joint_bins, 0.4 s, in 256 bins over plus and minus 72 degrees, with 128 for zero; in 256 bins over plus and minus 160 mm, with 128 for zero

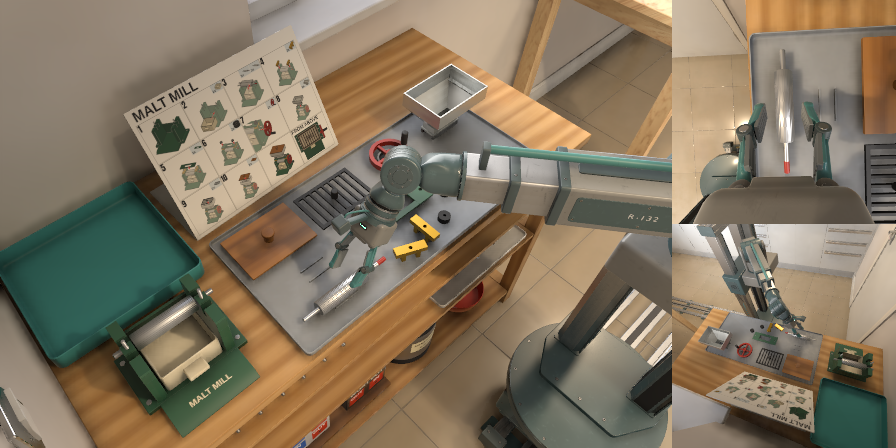R joints 51 89 53 53 27 -69 124, 529 -440 81, 54 0 -84, 0 -100 0, 46. Torso joints 616. Base. Camera 909 -20 970, -39 -46 -79, -76 65 -1

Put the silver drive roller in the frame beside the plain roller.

128 121 129 129 129 134 124 121 128 128 128 128
